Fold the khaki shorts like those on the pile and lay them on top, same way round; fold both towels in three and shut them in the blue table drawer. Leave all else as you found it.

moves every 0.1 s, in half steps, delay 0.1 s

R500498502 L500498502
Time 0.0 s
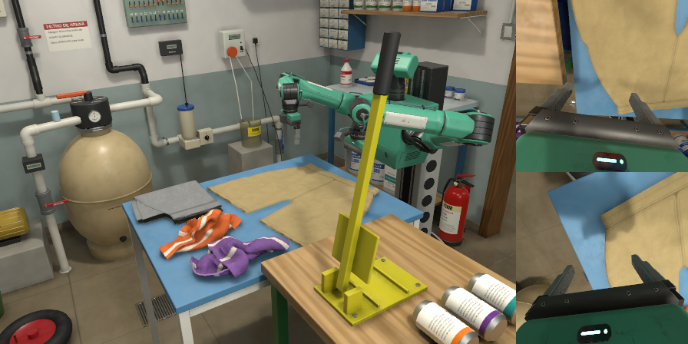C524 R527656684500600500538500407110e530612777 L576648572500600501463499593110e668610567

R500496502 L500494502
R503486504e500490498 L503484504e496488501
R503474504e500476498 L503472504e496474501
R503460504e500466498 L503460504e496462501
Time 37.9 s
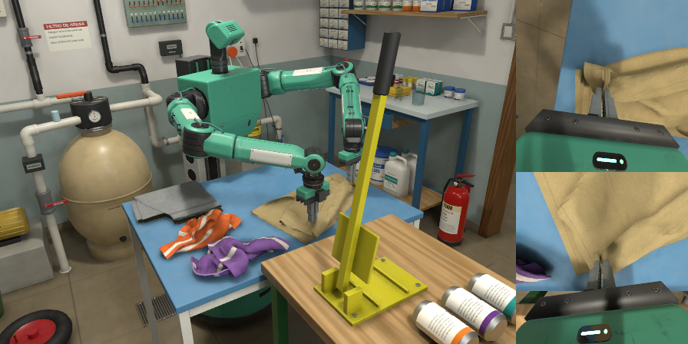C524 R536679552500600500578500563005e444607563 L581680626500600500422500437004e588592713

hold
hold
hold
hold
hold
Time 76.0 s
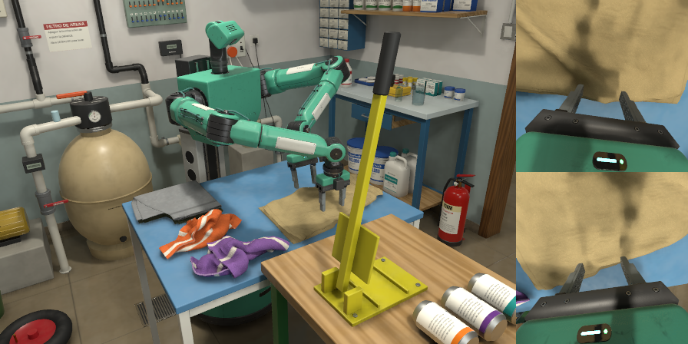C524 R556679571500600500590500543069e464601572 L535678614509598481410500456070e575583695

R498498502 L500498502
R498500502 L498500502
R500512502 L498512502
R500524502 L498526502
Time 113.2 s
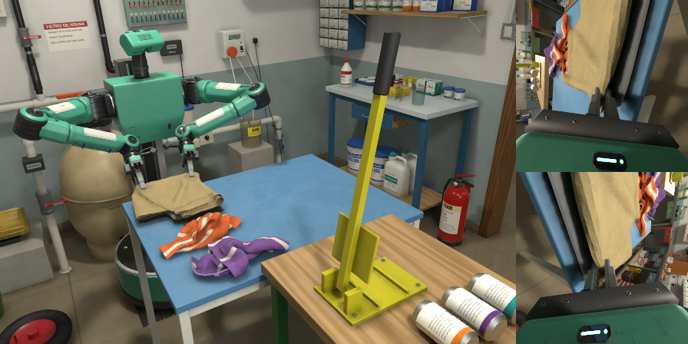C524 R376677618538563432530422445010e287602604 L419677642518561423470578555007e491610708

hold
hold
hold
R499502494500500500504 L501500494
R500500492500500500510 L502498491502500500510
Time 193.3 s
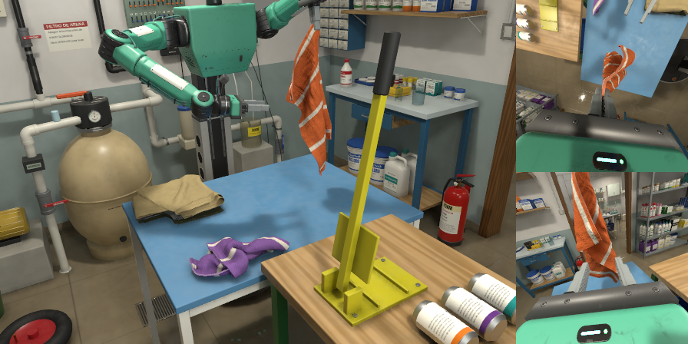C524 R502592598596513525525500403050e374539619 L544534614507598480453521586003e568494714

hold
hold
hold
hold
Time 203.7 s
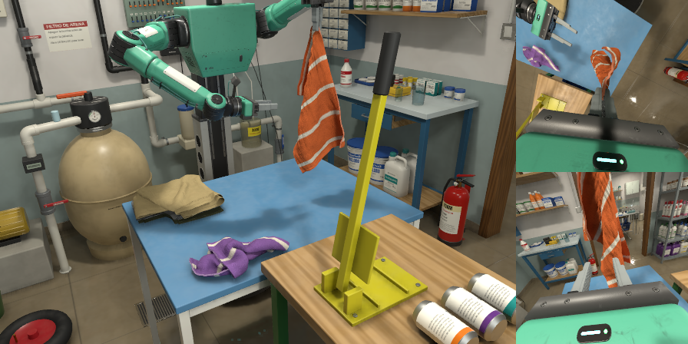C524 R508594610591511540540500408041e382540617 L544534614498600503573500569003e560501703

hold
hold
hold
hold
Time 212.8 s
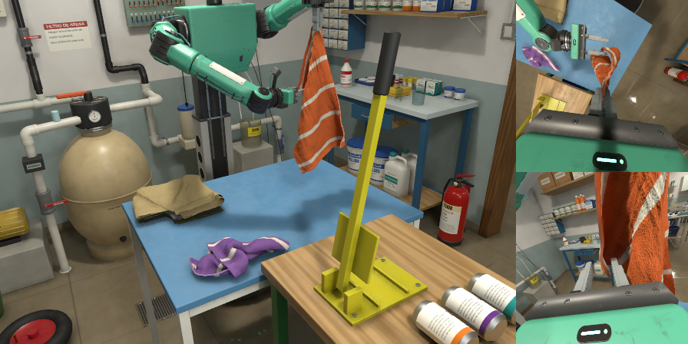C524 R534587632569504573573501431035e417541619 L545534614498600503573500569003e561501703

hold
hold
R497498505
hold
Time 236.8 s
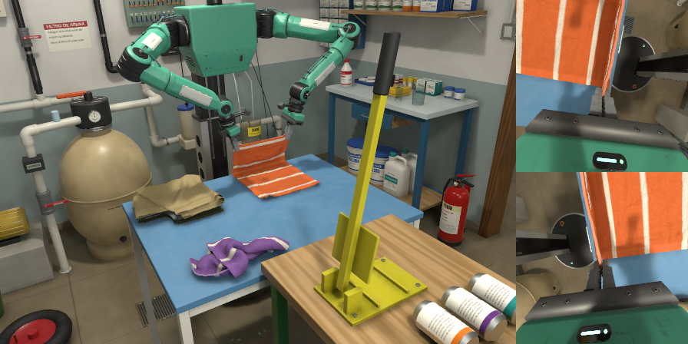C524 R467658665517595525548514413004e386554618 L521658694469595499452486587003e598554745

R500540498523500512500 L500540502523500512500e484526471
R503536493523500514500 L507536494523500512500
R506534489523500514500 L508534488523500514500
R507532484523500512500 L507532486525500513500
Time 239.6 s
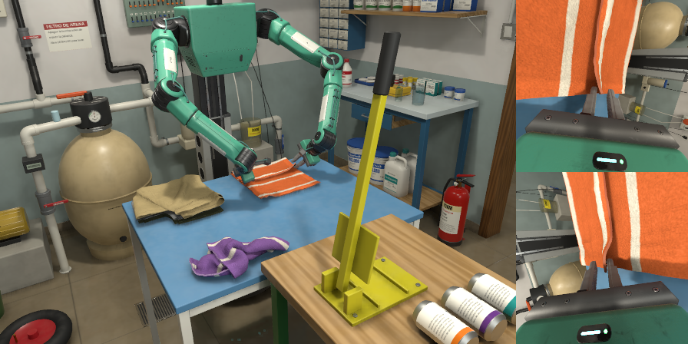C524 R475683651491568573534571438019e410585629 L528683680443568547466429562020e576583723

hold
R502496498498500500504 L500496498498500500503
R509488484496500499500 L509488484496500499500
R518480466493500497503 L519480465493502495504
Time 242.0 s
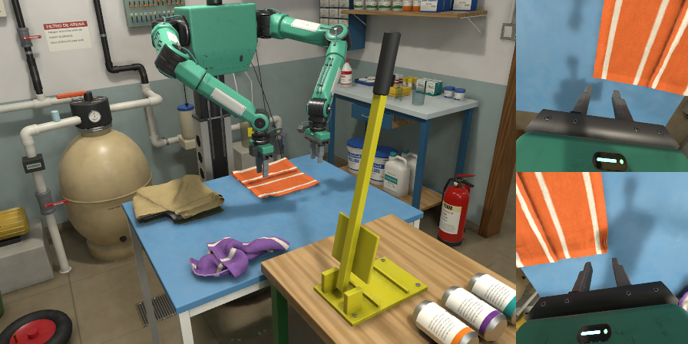C524 R495664614500600500548500412038e420553621 L548664643496600499452499588040e580553713

hold
L498498502
hold
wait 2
Re506502501 Le500508500
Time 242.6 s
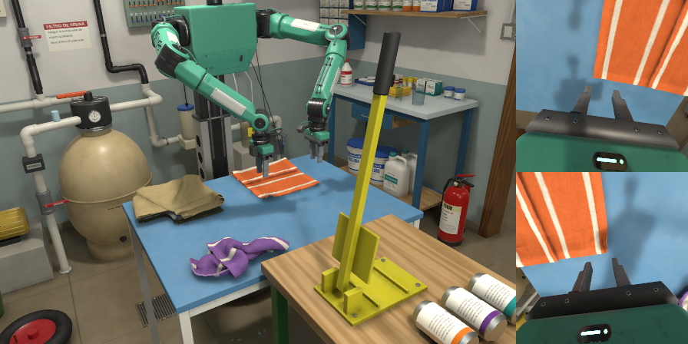C524 R495664614500600500548500412038e420553621 L548664643497600499452500588040e580552713

hold
R498496502e502508500 Le502510500
Re498510498
Re498514498 Le502512502
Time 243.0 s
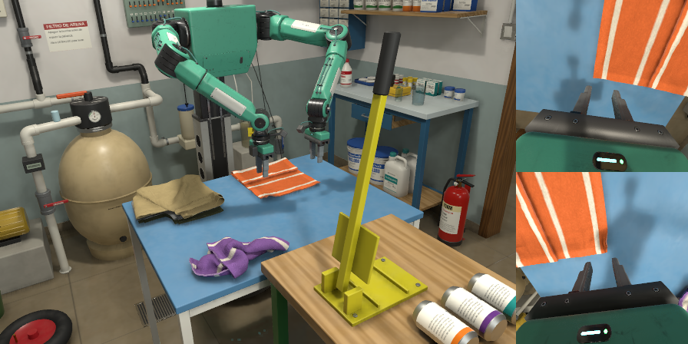C524 R495664614500600500548500412038e420553620 L548664643497600499452500588040e581553713

Re500512498 Le502512502
Re500514498 L498498502e502514502
Re498516498 Le505514503
Re498516498 Le505514503
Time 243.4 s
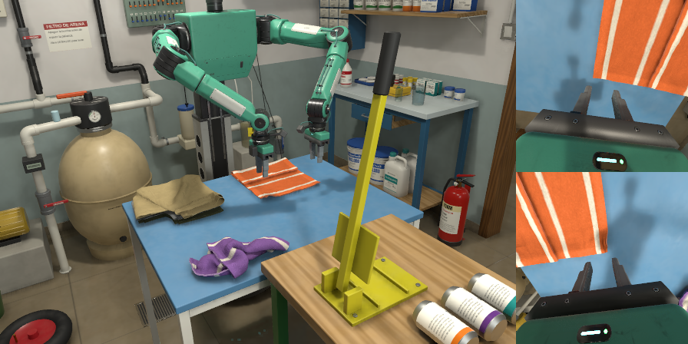C524 R495664614500600500548500412038e418554620 L548664643497600499452500588040e582555714

Re498518498 Le505516503
Re496518499 L498496500e505516505
R498496502e496520499 Le505518503
Re496518499 Le505518503
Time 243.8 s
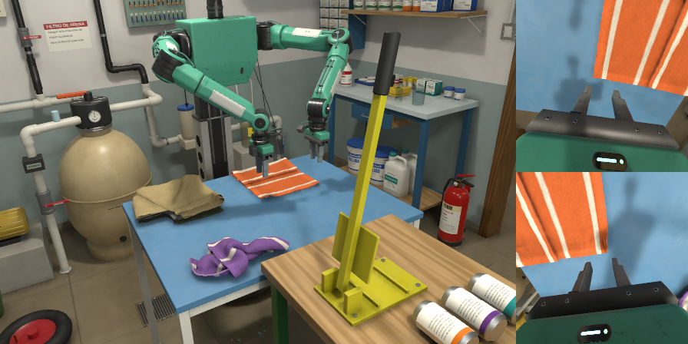C524 R495664614500600500548500412038e417557619 L548664643497600498452500588040e583557715

Re496520499 Le506522507
Re496522499 Le506522507
Re496522499 Le503520505
Re498520500 Le503518504
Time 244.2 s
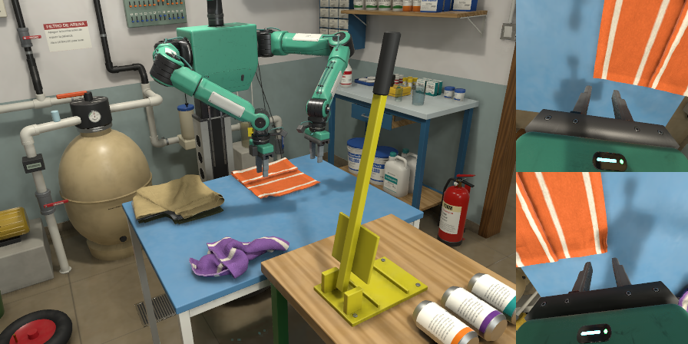C524 R495663614500600500548500412038e415560618 L548664643497600499452500588040e585561717

Re496520501 Le503520504
R498498502e496524501 Le503522505
Re494524501 L498496500e503524505
Re494526501 Le504524507
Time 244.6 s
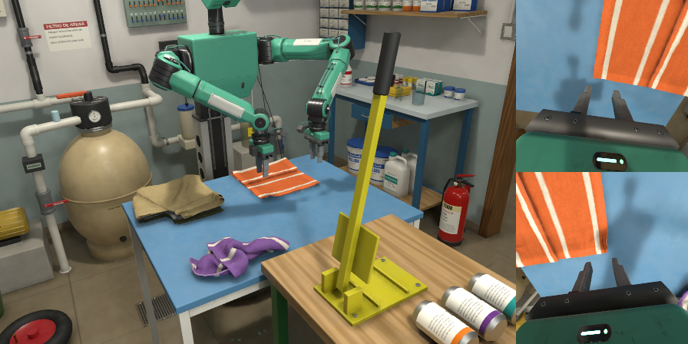C524 R495663614500600500548500412038e412564618 L548664643497600499452500588040e586565719

Re496526501 Le504526507
Re496524501 Le501522506
Re496524503 Le501522504
Re496526503 Le501524506
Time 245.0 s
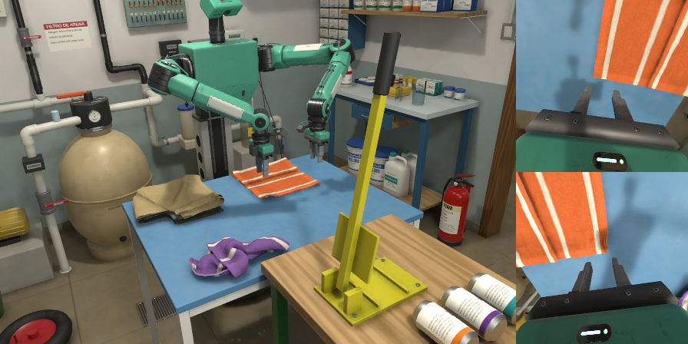C524 R495663614500600500548500412038e411567618 L548664643497600499452500588040e587569721

Re496526503 Le501526506
Re496526503 Le501526506
Re496526503 Le501526506
Re498526502 Le501526506
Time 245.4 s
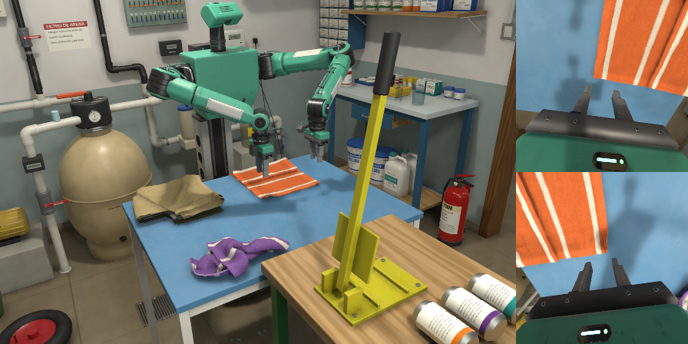C524 R495663614500600500548500412038e409572619 L548664643497600499452500588040e587573723

R500498502e498524502 Le499524504
Re499524504 Le499524504
Re499526504 Le499524504
R498500502e499526504 Le499524504
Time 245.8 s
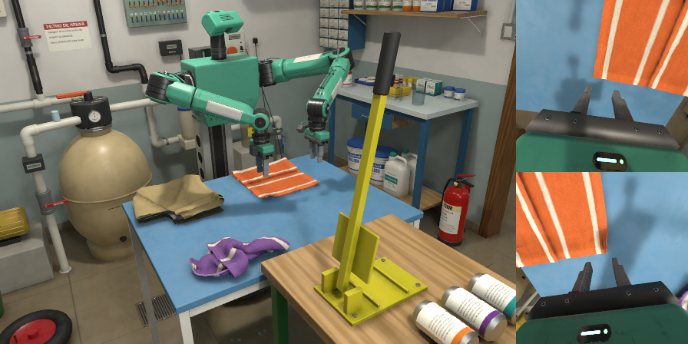C524 R495663614500600500548500412038e407576620 L548664643497600499452500588040e587578725

Re499526504 Le499524504
Re499526504 Le499524504
Re498524502 Le498522502
Re500520502 Le498520502
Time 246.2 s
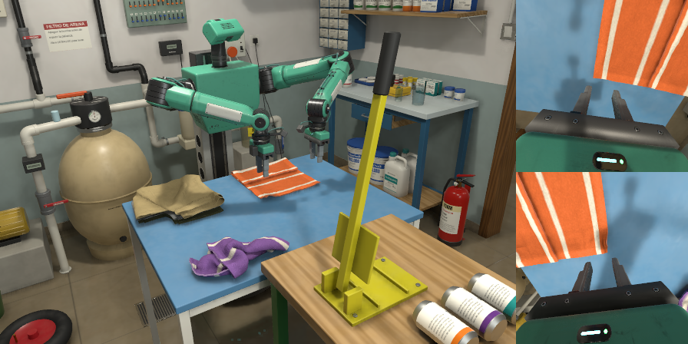C524 R495664614500600500548500412038e406581621 L548664643497600499452500588040e587582726

Re502518502 Le498518500
Re502516502 L498502502e498516500
Re502514502 Le498514500
Re502514502 Le498514500
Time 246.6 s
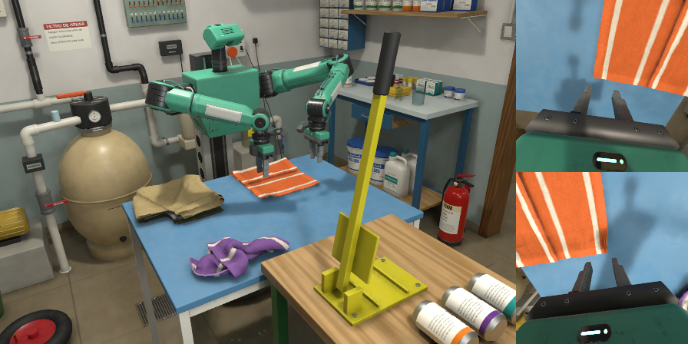C524 R495664614499600500548500412038e405584621 L548664643497600499452500588040e587585727

R498500502
Re504510501 Le498510498
hold
hold
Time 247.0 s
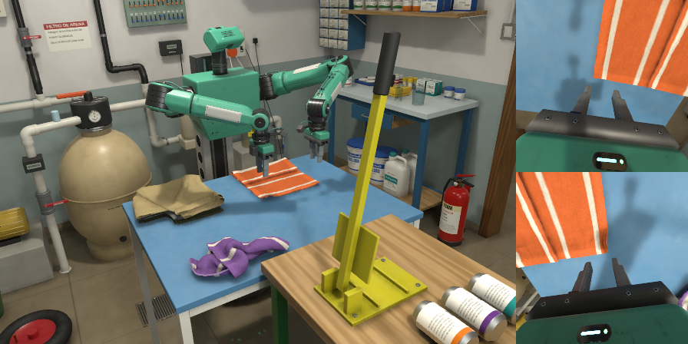C524 R495664614499600500548500412038e404585622 L548664644497600499452500588040e587588728

hold
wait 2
R500500500 L500500500
R502500498 L502500498 B498500500
R503498493 L503498493 B496500500
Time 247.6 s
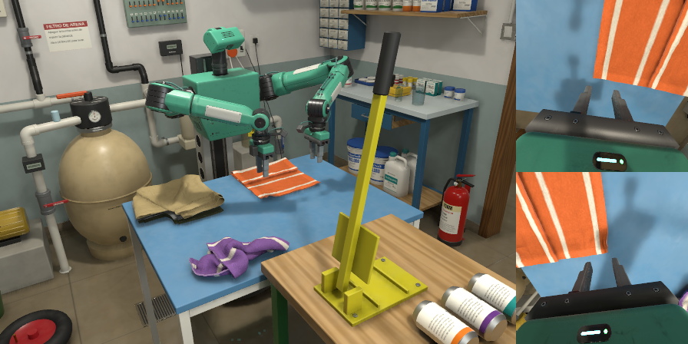C524 R495664614500600500548500412038e405585622 L548664643497600499452500588040e587587728

R503498493 L505498493 B494500500
R506498491 L506498491498500500500 B492500500
R507498486 L507498486 B491500500
R509498482 L509498484 B489500500
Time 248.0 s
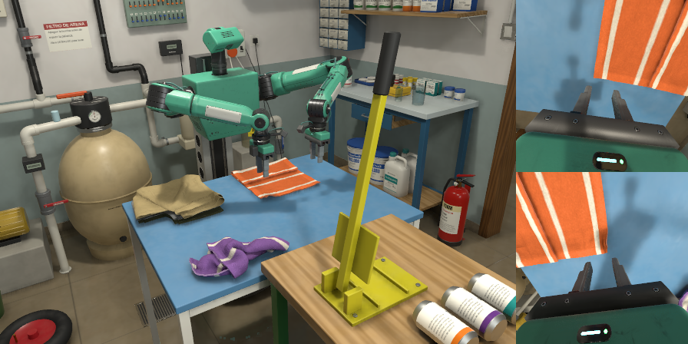C524 R495664614500600500548500412038e405586624 L549664643497600499452500588040e585588729

R510500480 L511498482 B488500500
R512500479 L512498479 B487500499
R514496477 L514498477 B486500499
R515498474 L515500474 B485500500
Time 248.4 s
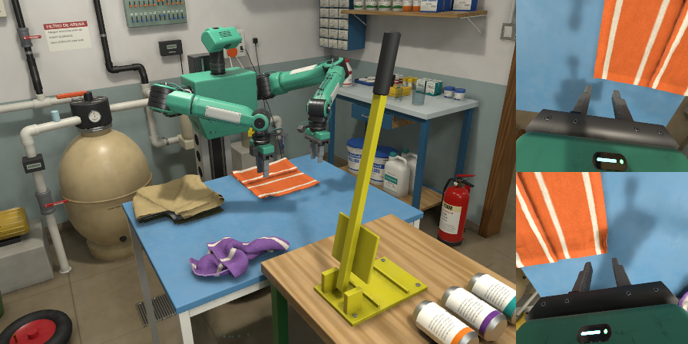C524 R495664614499600500548500412038e405588628 L549664643497600498452500588040e582590731

R515500474 L515500474500498500500e485506477 B484500500
R515500474 L513498475 B484500499
R513498473 L515496474 B483500499
R515496472 L515498474 B483500500
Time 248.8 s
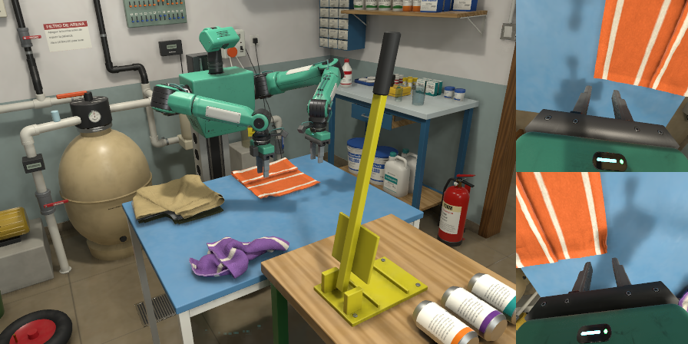C524 R495664614499600500548500412038e406590636 L548664643496600498452500588040e575591733

R515498474 L515498474 B484500500
R515500474 L515498474 B484500500
R513500475 L513500475 B485500499
R514498477 L514500477 B486500499
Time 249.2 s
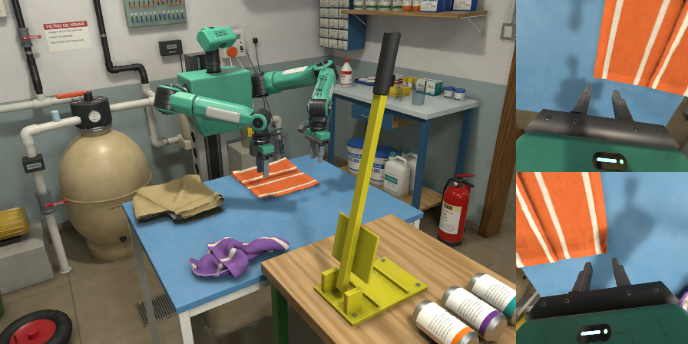C524 R496664614499600500548500412038e407593642 L549664643496600498452500588040e569593735

R512496479 L512496481 B487500500
R511500482 L511498482 B488500500
R509500484 L509500484 B489500500
R507498484 L507498486e484504481 B490500500
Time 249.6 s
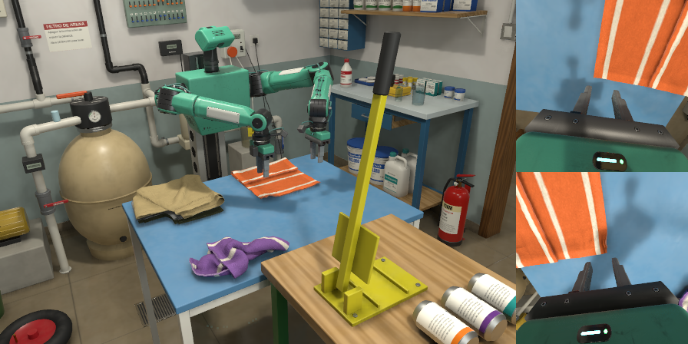C524 R496664614500600500548500412038e409595647 L549664643496600498452500588040e564595736

R505498487 L506498489 B492500500
R503498493 L505496493 B494500499
R503498495 L503498495 B496500500
L502500498
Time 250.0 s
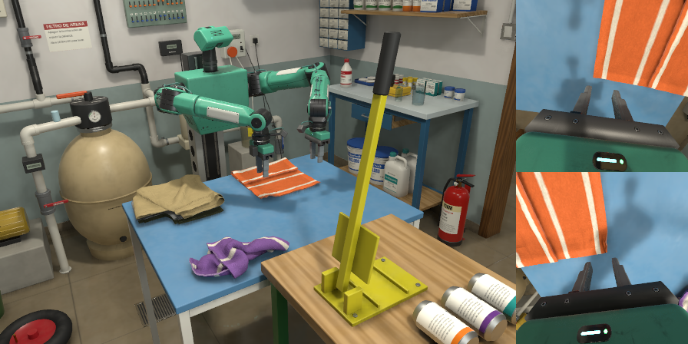C524 R495664614500600500548500412038e409595650 L548664643497600498452500588040e562595737

R500498500 L500498500
hold
hold
hold
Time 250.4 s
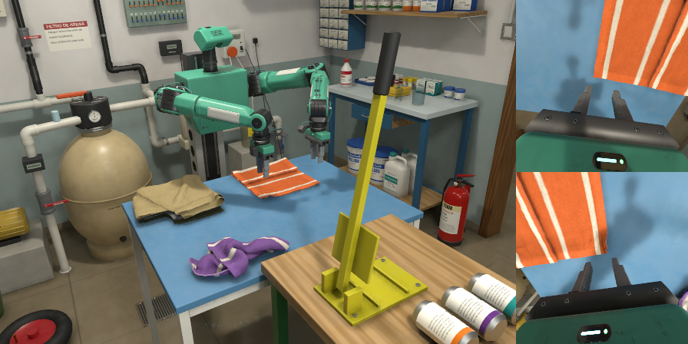C524 R496664614500600500548500412038e410596651 L549664643496600498452500588040e561595737

hold
hold
R497510505500500500503 L496508503
R495522507 L494520501500500498503
R494534509 L490534502
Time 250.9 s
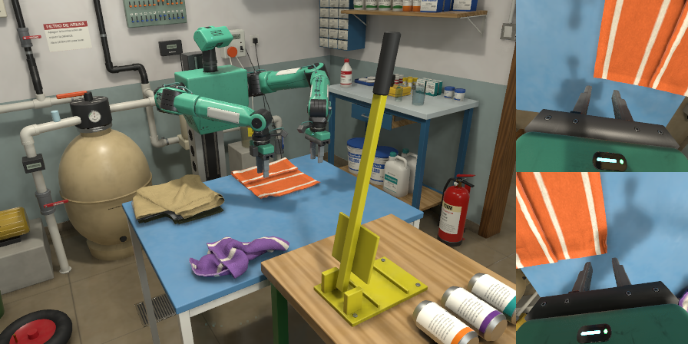C524 R496665615500600500548500412041e409597650 L548665643497600498452500588040e561596737

R494540511 L488542502502500498500
R495546513 L488546502
R494546511500500500503 L490544502502500498500
R494546511 L491544504502500498500e489520484
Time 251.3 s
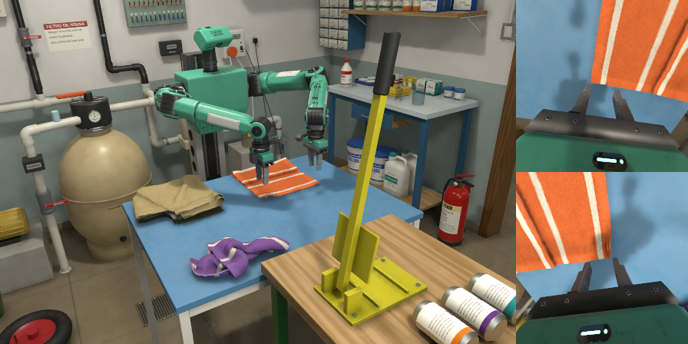C524 R495675616499600500548500412044e408601649 L547675643498600499452500588043e561601735

R494546509 L493546504502500498503
R495546507 L494546501
R499544504 L498544502500500498500
R500528502 L500528502
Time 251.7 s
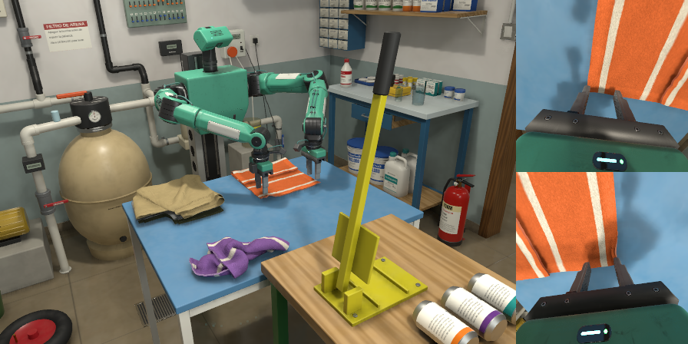C524 R494684618499600500548500412044e408605648 L545684643499600500452500588046e560604733

R498510502 L498510502
R498506502 L496506503
R498510500 L498512502
R498510500
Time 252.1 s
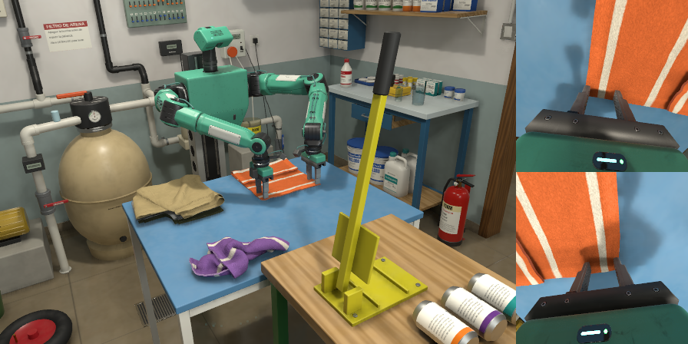C524 R494688618500600500548500412044e409607648 L545688643500600500452500588046e560607733

L500502502500500500497
hold
hold
hold
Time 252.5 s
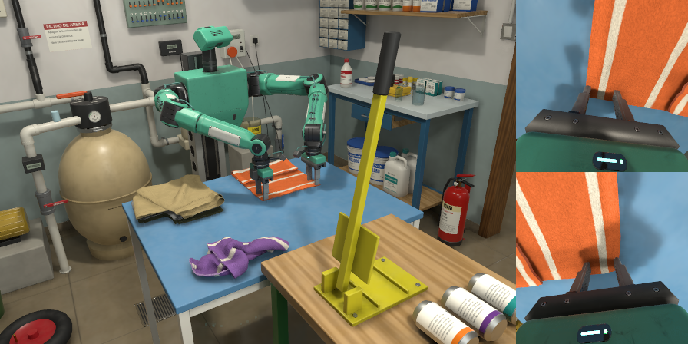C524 R494689618500600500548500412044e409608648 L545689644500600500452500588043e560607733

hold
R498502502500500500496 L500502502500500500497
hold
hold
hold
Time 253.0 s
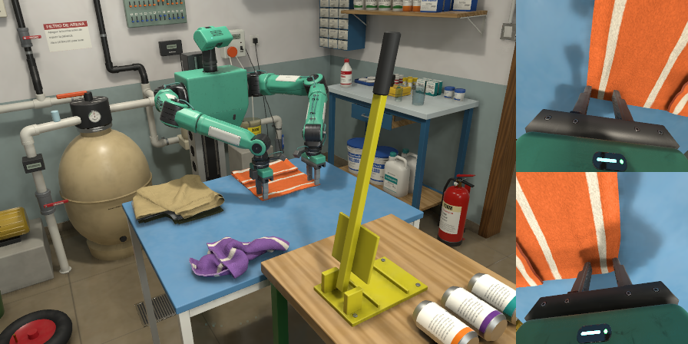C524 R494689618500600500548500412041e409608648 L545689644500600500452500588040e560607733

R498502500500500500492 L500502500500500498493
hold
hold
L498504502500500500500
R498502502500500500494 L498504502500500500493
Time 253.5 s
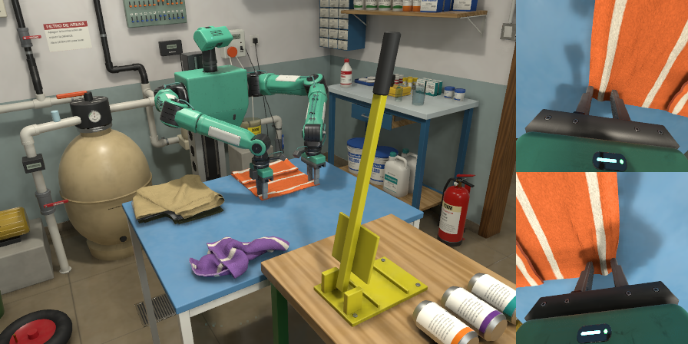C524 R494689618500600500548500412033e409608648 L545689643500600500452500588033e559607733

hold
L500502502
hold
R498502500500500500493 L500502502500500500494
hold
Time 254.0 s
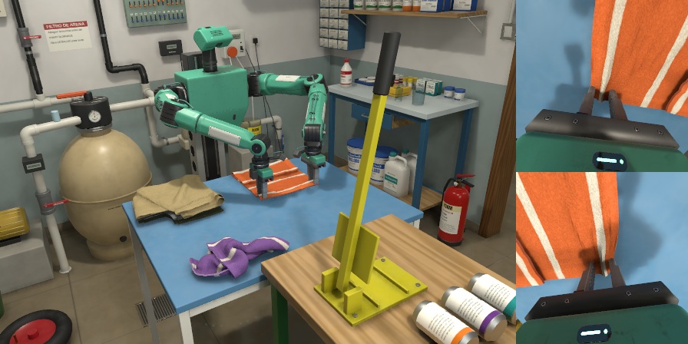C524 R494689618500600500548500412020e409608648 L545689644500600500452500588021e560607733

hold
hold
R498502502500500500494 L500504500500500500493
hold
hold
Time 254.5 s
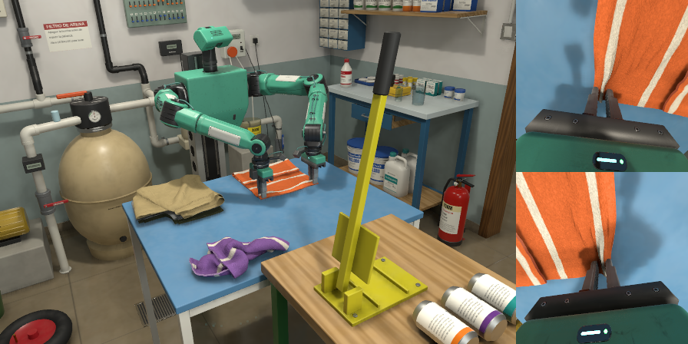C524 R494689618500600500548500412014e409608648 L545689643500600500452500588014e559608733

hold
R498502500500500500494 L500502502500500500494
hold
hold
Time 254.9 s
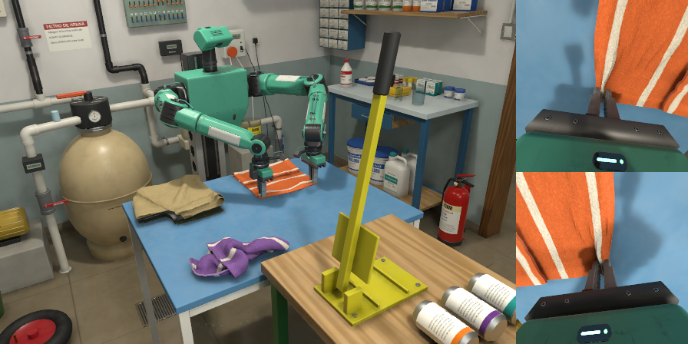C524 R494689618500600500548500413008e409608648 L545689643500600500452500588008e559608733

R498502502
R498502502500502500497 L498502502500500498497
hold
R498502502500500500500
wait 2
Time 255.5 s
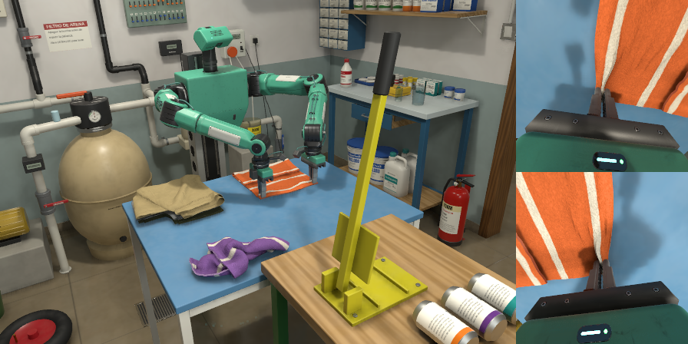C524 R494689618500600500548500412005e409608648 L545689643500600499452501588005e560607733

R498502502500500500490 L498502502500500500490
hold
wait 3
R496492503 L499492504
R497480505 L497480507e498488498
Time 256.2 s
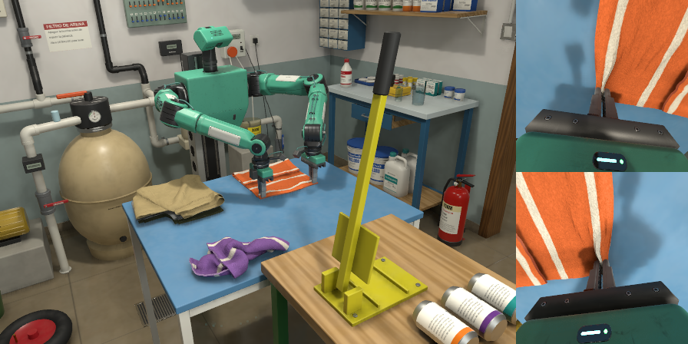C524 R494689618500600500548500412004e409608648 L545689643500600499452501588004e560607733

R494464511 L494464511
R491454516 L491454518
R488452521498500498500 L489452525498500498500
R488456523493500497500 L487456525493500497500
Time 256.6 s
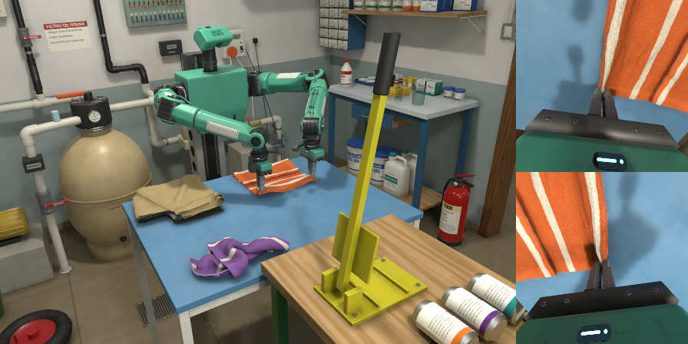C524 R493682620500600500548500412004e406604648 L544682646501600499452501588004e561603735

R485462528491500496500e476462501 L485460528491500496500
R484466530491500494500 L482464530491500496500e513468524
R482468534491500494500 L480470533491500496500e514468528
R479472537489500494500 L481472535489500494500e514470530
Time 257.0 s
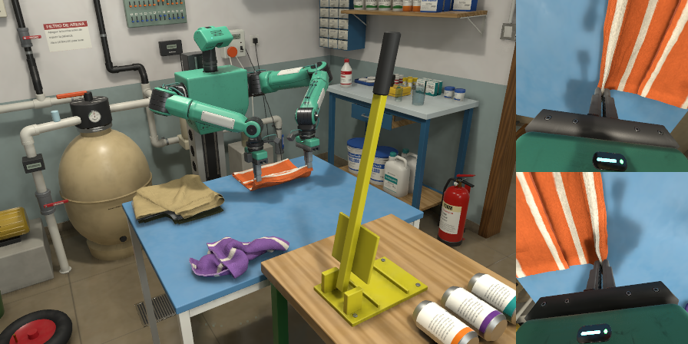C524 R489673627504600492548491413004e398593648 L540673653504600492452509587004e566593743

R479476539489500494500 L481476537486500493500
R479478539486500493500 L479478539486500493500
R481480539484500491500 L477480539486500493500
R479486539484500491500 L479484539486500491500
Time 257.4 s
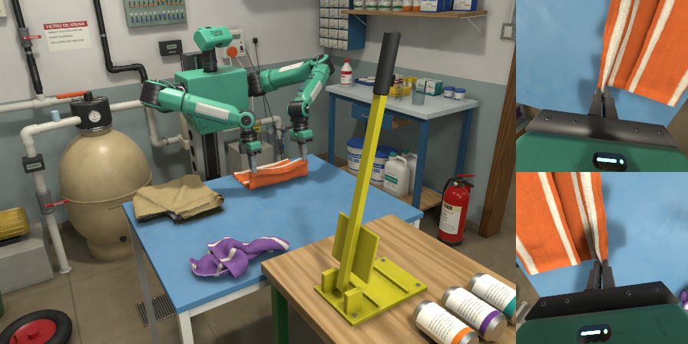C524 R485669634509598484547481414004e392588649 L537669660509598484453519586004e569588750

R477490539484500491500 L477490539484500491500
R477496539484500491500 L477496539482500491500e510480527
R478502541482500491500 L477502539482502489500
R479506539480500490500 L479506539481500488500
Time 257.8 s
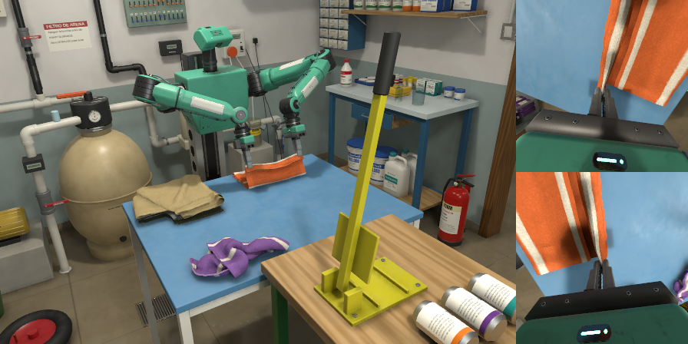C524 R480668643516594470545466418004e385582650 L532668669516594470455534582004e572583758

R479512537480500490500 L479512539479500488500
R481514537479500488500 L479514535480500490500
R481518537479500488500e504500501 L481518535480500490500
R481520537480500490500 L481520535482500489500
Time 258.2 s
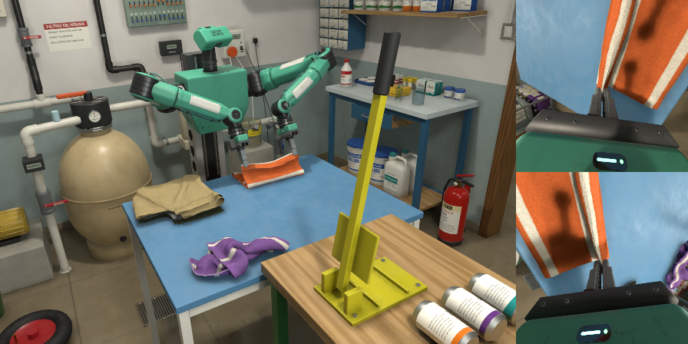C524 R476671651524587457542450424004e383580650 L528672677524587457458550576004e574583761

R482522534480500490500 L481522535482500489500e503516493
R482524532480500490500 L482524532479500488500e502520487
R482526530480500490500 L482526530479500488500
R484526530482502489500 L484526530482500489500
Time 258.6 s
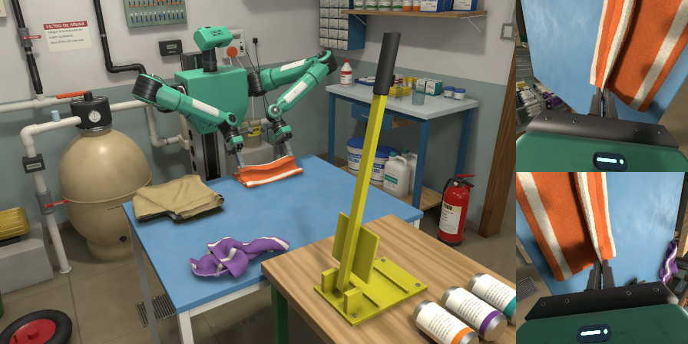C524 R472677657530578445538437432004e387584649 L524677684531577445463563568004e574588759

R488520523484502491500 L486520523484500491500
R493514514487500495500 L491514514487500495500e507540493
R495508507 L495506507493500495500e507532496
R499502504498500498500
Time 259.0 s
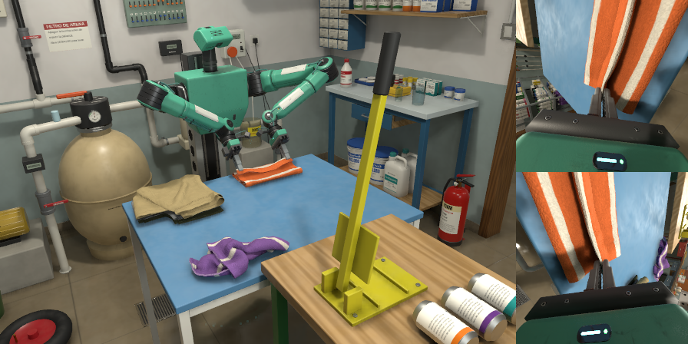C524 R471680661533571438534430438004e391589648 L522680687534571438466571562004e576595757

hold
R498498500
L498498500498500500500
hold
